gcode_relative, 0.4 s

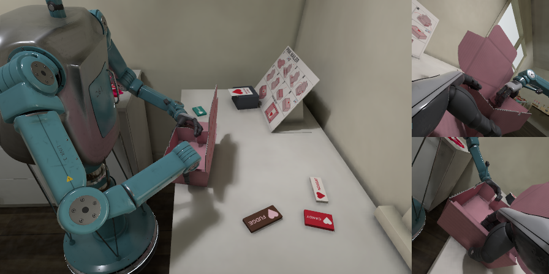R 412 -138 783, 1 4 -100, 19 98 4, 39, tips 15 22 124, 21 76 125, 4 76 125. L 398 72 806, -25 -95 -16, -93 28 -23, 89, tips 16 7 124, 22 -97 126, 11 -96 125. Base. Camera 418 -768 1446, 6 79 -61, 100 -6 2

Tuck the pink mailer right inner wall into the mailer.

T1 G91 G1 X-1.2 Y-2.5 Z0.1 A0.0 B0.0 C0.0 S43.1
T1 M100 (thumb) 0.4 -3.9 1.1
T1 M100 (index) -0.1 0.5 1.0
T1 M100 (middle) 0.1 -0.2 1.2
T2 G91 G1 X0.0 Y0.0 Z0.0 A0.0 B0.0 C0.0 S86.8
